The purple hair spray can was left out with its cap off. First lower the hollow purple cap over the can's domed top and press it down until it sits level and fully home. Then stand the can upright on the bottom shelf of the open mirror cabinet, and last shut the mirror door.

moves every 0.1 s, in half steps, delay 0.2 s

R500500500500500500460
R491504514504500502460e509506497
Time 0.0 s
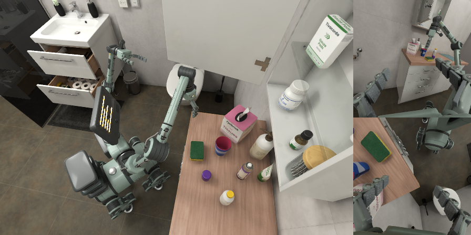C555 R504686393500600500441500581116e471665325 L432679485583507445453456423116e349753508

R479508533513500502460e523516492
R464514555523502504500e531524490
R450518575531502507460e526520487
R438516583534500512500e515512486
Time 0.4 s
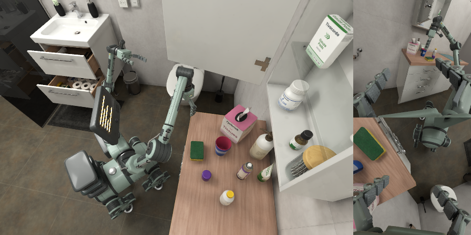C555 R500687398499600506441494581111e474666324 L432679485583507445453456423116e349753508

R428510581535498517500e510510488
R423504575535496519500e510512488
R419498571533496521500e512512489
R416492565532494522500e512510492
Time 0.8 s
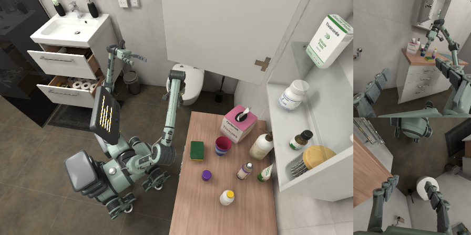C555 R486690416490595531443470576075e478669322 L432679485583507445453456423116e349753508

R413486560530492524500e513512496
R413480554529490525500e514512498
R414476548529490528500e516512502
R412472544526490531500e515512505
